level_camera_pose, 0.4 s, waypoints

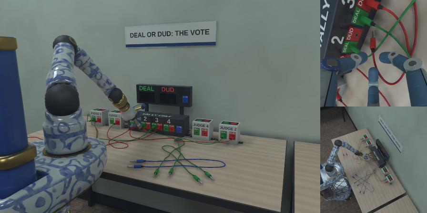R -133 411 1420, 37 76 53, -42 65 -64, 23, tips 0 -20 147, 17 10 147, -17 9 147. Base. Camera 489, 0 21 98, 100 2 0
R467603605537576553458565436023t500500500i500500500m500500500 B500500500

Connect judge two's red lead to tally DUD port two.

R466603604536578552456563436026t500499500i502501500m498501500
